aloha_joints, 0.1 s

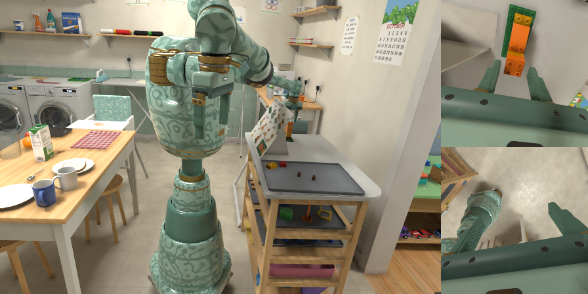R joints 94 -9 67 106 24 145 23, 336 -484 422, 0 0 -100, 0 -100 0, 110. L joints 22 75 -29 51 109 -88 -72, 310 715 136, 0 2 -100, 91 41 1, 46. Torso joints 463. Base. Camera 595 -1018 610, -38 85 -37, 91 42 5
[0.377, 1.313, -0.498, 0.892, 1.910, -1.537, -1.259, 0.42, 1.634, -0.165, 1.176, 1.857, 0.420, 2.537, 0.405, 1.00, 0.463, 0.000, 0.000, 0.000]

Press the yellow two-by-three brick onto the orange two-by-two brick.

[0.381, 1.393, -0.497, 1.017, 1.971, -1.608, -1.032, 0.42, 1.633, -0.164, 1.177, 1.856, 0.420, 2.537, 0.406, 1.00, 0.463, 0.000, 0.000, 0.000]
